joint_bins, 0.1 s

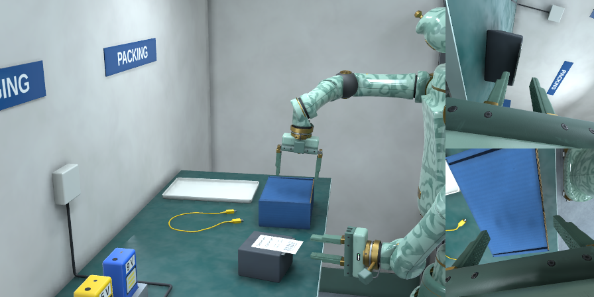R joints 101 7 -98 78 119 -97 10, 523 14 144, 8 0 -100, -100 -2 -8, 110. L joints 68 83 -123 111 -63 -73 85, 439 410 83, 98 -18 -3, 3 -2 100, 36. Torso joints 301. Base. Camera 379 1656 670, 22 -94 -26, -97 -22 -2

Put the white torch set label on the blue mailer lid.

128 128 128 128 128 128 128 255 128 127 128 127 128 129 129 52 128 128 128 128
